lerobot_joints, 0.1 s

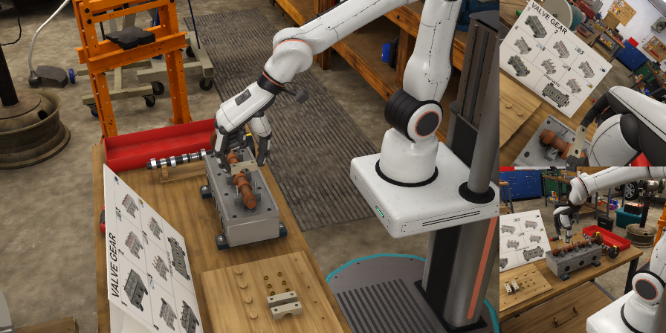R joints -8 -14 125 -20 39 4, 539 67 208, 0 -1 -100, 100 0 0, 38, tips 21 25 177, 22 105 178, 9 62 92, -14 58 82, -30 58 74. Torso joints 472. Base. Camera 758 1172 958, -17 -81 -56, -97 24 -5
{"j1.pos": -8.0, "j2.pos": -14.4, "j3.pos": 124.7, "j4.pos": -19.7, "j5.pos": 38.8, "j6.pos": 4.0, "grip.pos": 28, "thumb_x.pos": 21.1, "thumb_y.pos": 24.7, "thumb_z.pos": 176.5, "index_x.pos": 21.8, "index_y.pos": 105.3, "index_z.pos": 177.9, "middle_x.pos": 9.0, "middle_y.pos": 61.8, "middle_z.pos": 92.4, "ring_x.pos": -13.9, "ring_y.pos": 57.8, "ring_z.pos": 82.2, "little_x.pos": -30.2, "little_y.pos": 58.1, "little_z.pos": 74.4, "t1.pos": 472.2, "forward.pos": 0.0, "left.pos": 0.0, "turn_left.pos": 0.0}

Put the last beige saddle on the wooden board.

{"j1.pos": -16.1, "j2.pos": -12.8, "j3.pos": 123.2, "j4.pos": -27.6, "j5.pos": 40.7, "j6.pos": 16.2, "grip.pos": 17, "thumb_x.pos": 22.5, "thumb_y.pos": 41.3, "thumb_z.pos": 173.6, "index_x.pos": 23.5, "index_y.pos": 89.8, "index_z.pos": 175.1, "middle_x.pos": 9.0, "middle_y.pos": 62.9, "middle_z.pos": 89.5, "ring_x.pos": -14.5, "ring_y.pos": 58.6, "ring_z.pos": 80.9, "little_x.pos": -30.3, "little_y.pos": 59.0, "little_z.pos": 72.3, "t1.pos": 472.2, "forward.pos": 0.0, "left.pos": 0.0, "turn_left.pos": 0.0}
